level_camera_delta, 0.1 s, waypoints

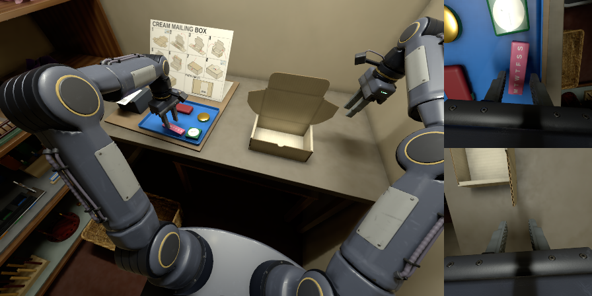R 432 377 458, -18 98 4, 29 1 96, 34. L -205 480 508, 0 100 0, -51 -1 -86, 38. Base. Head 16 52. Camera 545, 0 79 61, 100 0 0

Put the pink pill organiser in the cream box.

R499499501 L502534498500500499500 E496500
